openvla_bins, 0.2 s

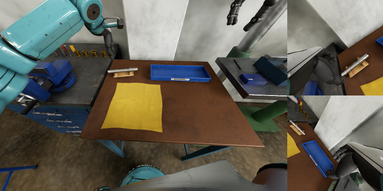R 287 -218 284, 0 63 78, -20 -76 61, 42, tips 15 18 124, 21 75 126, 4 75 125. L -159 -213 466, -1 59 81, 17 80 -58, 58, tips 15 -11 124, 21 -84 126, 4 -85 125. Base. Camera 1268, 0 -63 -78

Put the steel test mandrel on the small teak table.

128 128 128 128 128 128 93 128 127 128 128 128 128 128 128 128 138 128 162 131 129 129 125 128 129 128 128 128 128 128 128 128 128 128 128
